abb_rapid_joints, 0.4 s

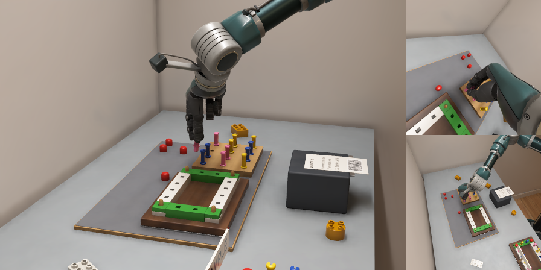R joints 49 113 -80 94 65 -71 115, 199 -709 97, 1 0 -100, -49 -87 0, 0, tips 16 40 125, 24 51 125, 6 54 126, -10 41 57, -21 41 52. Torso joints 668. Base. Camera 829 74 443, -60 -73 -33, -77 64 0
MoveAbsJ [49.1,112.6,-80.1,94.0,65.4,-71.5,115.0], vmax, fine, tool0;
g_MoveTo 0.0;
Set_thumb [16.0,40.3,124.8];
Set_index [24.3,51.3,125.3];
Set_middle [6.2,53.6,125.9];
Set_ring [-9.5,41.2,57.1];
Set_little [-21.3,40.7,51.9];
Set_torso [668.5];
Set_base [0.0,0.0,0.0];

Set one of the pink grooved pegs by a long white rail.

MoveAbsJ [49.5,118.1,-83.6,104.7,54.6,-42.5,88.3], vmax, fine, tool0;
Set_thumb [15.6,49.0,122.2];
Set_index [22.9,47.1,123.7];
Set_middle [5.4,47.7,122.6];
Set_ring [-10.5,42.1,56.4];
Set_little [-21.0,40.7,51.9];
